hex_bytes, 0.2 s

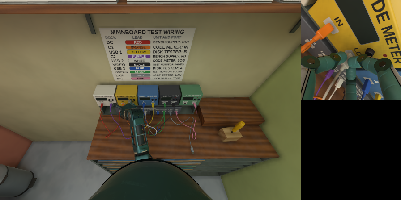R -130 652 503, 2 52 86, 87 -44 24, 8, tips 0 -17 152, 3 2 146, -14 8 152. Base. Head 0 50. Camera 814, 0 77 64, 100 0 0

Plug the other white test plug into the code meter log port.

7F07F87F2800800800EC08007DB80681C8148047DE81F809800800800800800
